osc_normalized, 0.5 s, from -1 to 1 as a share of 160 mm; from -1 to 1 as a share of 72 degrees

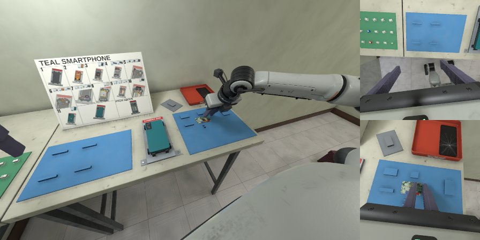R 480 -383 36, 49 -10 -87, -20 -98 0, 18. L 418 249 208, 0 0 -100, 0 -100 0, 128. Head -28 42. Camera 143 -40 408, 65 -35 -67, -48 -88 0

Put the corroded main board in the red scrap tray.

[-0.004, -0.003, -0.073, -0.001, -0.002, 0.009, 0.71, 0.000, 0.000, 0.000, 0.000, 0.000, 0.000, -1.00, 0.000, 0.000]
